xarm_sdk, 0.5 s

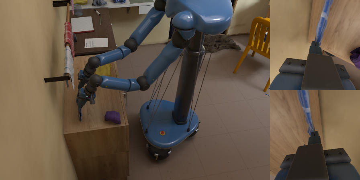R 713 132 942, 50 0 -86, 86 0 50, 2. L 715 301 942, 51 -1 -86, -86 0 -51, 2. Base. Camera 578 1391 2124, -13 -70 -71, -98 18 1
right.set_servo_cartesian([713.5, 132.4, 942.2, 149.7, 0.1, 89.7])
right.set_gripper_position(19)
left.set_servo_cartesian([714.6, 301.2, 942.3, -149.5, -0.3, -90.0])
left.set_gripper_position(19)
base.move(0.0, 0.0, 0.0)

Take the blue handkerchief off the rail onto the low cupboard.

right.set_servo_cartesian([682.6, 132.6, 908.8, 147.3, 0.1, 89.7])
right.set_gripper_position(0)
left.set_servo_cartesian([684.2, 300.8, 909.2, -147.4, 0.0, -90.0])
left.set_gripper_position(0)
base.move(-0.2, 0.0, 0.0)
